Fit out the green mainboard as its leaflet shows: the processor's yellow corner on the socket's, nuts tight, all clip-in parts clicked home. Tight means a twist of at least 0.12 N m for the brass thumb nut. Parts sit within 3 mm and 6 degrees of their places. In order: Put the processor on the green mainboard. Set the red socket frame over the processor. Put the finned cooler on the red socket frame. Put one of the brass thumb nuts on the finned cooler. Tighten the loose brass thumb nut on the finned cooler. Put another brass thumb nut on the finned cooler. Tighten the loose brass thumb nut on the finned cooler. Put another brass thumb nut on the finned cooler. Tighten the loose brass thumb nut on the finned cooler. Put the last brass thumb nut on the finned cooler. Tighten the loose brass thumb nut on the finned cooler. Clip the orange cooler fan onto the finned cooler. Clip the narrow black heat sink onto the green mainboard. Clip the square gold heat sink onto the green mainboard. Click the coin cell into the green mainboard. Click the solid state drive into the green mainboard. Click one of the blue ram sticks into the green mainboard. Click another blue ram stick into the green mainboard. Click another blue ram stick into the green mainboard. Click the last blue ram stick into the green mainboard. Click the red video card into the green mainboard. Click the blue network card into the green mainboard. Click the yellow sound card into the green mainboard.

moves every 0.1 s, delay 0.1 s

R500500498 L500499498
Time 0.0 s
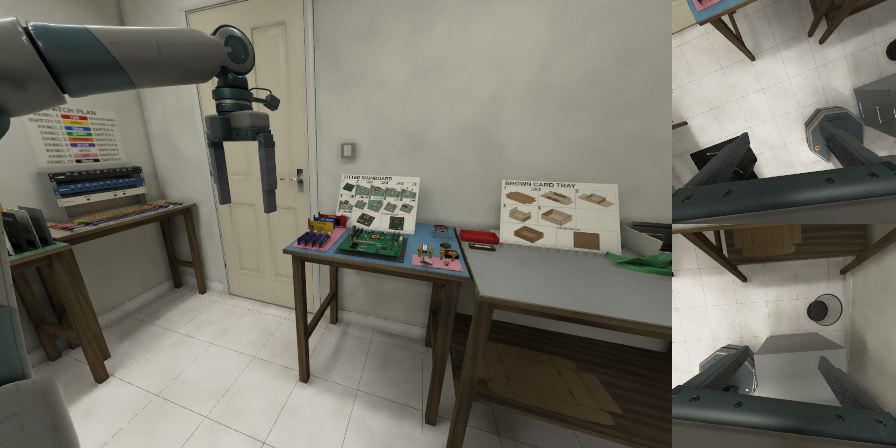C518 R672546287500600500585500448128e590495276 L455530375500600500585500448128e398487316 E532518

E491510
E467535
R500499499 E436569
E410597
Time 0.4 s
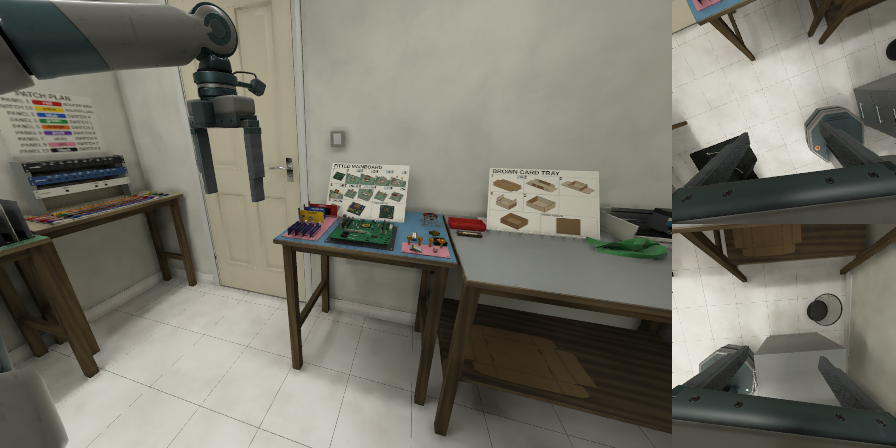C524 R665544306500600500590500457128e584492285 L439528369500600500590500457128e389485304 E526524

E399609
E407600
E433572
hold
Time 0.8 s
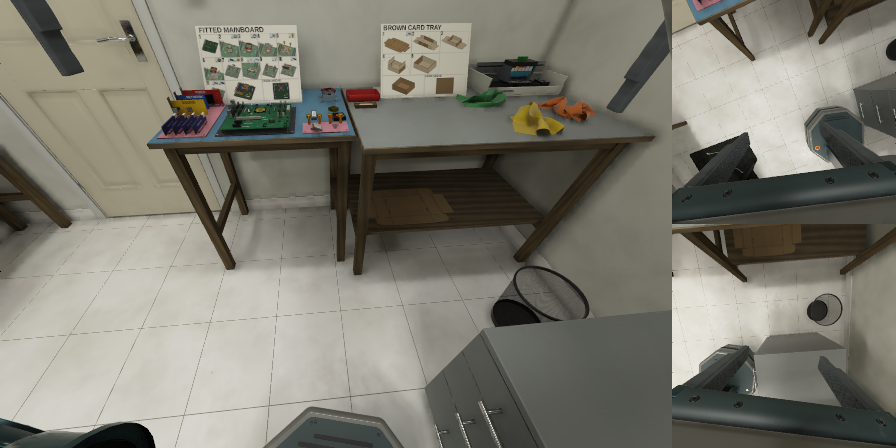C547 R628536361500600500600500492128e559485314 L394520341500600500600500492128e370477263 E505547

hold
hold
hold
hold
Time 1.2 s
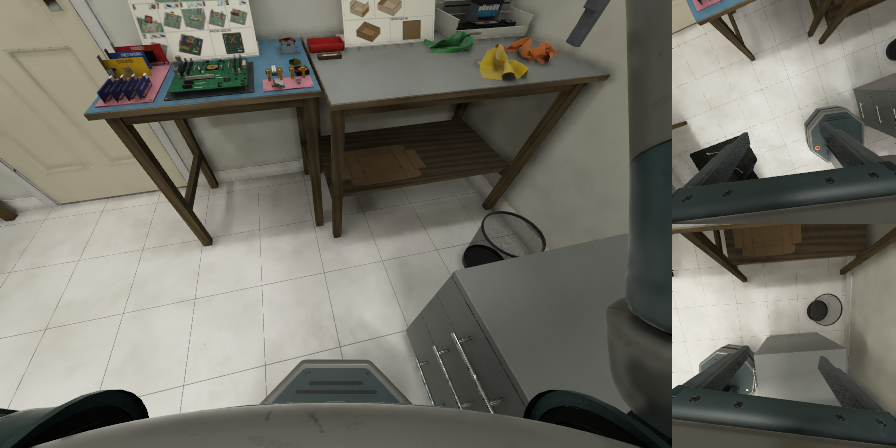C552 R616535373500600500600500500128e552483320 L385519333500600500600500500128e368476253 E500552

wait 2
R501499499 L501498499
R501496499e502498501 L501495499e501496503
R501492499e502494501 L501491499e501492503
R501487499e501488501 L501486499e501486503
R501483499e501484502 L501481499e501482503
R501478499e501479502 L501477499e500477503
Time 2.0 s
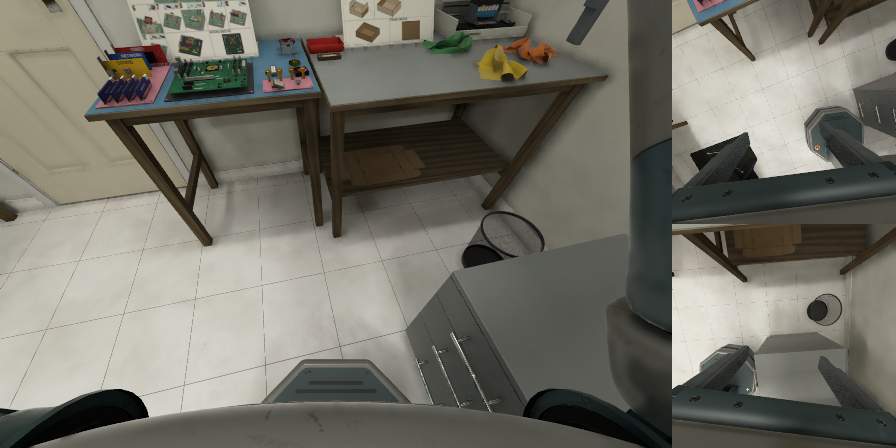C552 R616534373500600500600500500128e552483319 L385518333500600500600500500128e368475253 E500552

R501474499e501476502 L501473499e501474503
R501469499e502474501 L501469499e502471503
R501465498e503473500 L501465499e503470503
R501467498e503473501 L501467499e503471503
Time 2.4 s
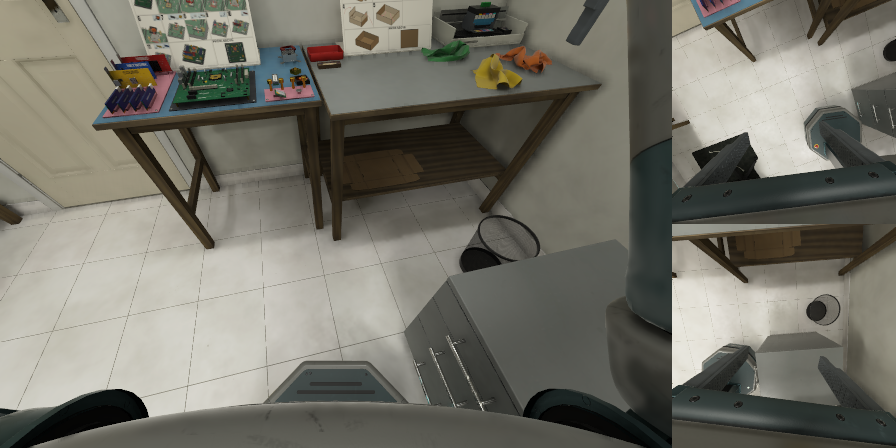C552 R616534373500600500600500500128e552483319 L385518333500600500600500500128e368475253 E500552

R501470499e502474501 L502470498e501472503
R501472499e502474501 L501471498e501472503
R501472499e502474501 L501471499e501472503
R501473499e501474502 L501472499e501472503
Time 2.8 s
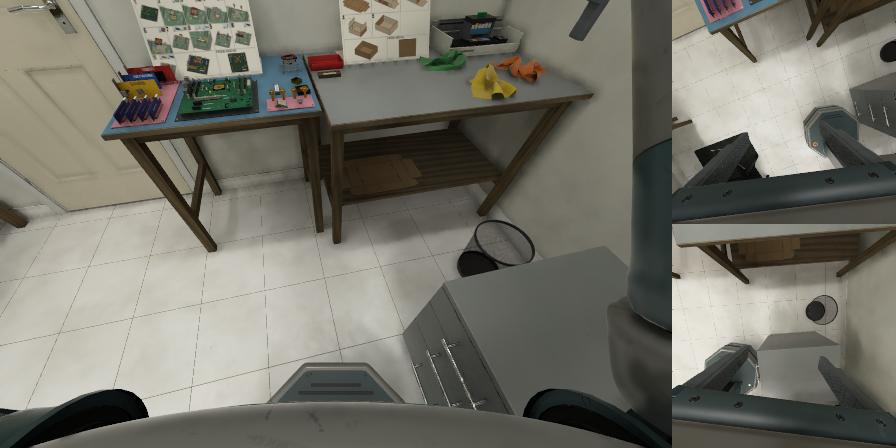C552 R616533373500600500600500500128e552481319 L385517333500600500600500500128e369474253 E500552

R501473499e501474502 L501472499e501472503
R501472499e501474502 L501471499e501472503
R501472499e501474502 L501471499e501472502
R501471498e501474501 L501470498e501472503
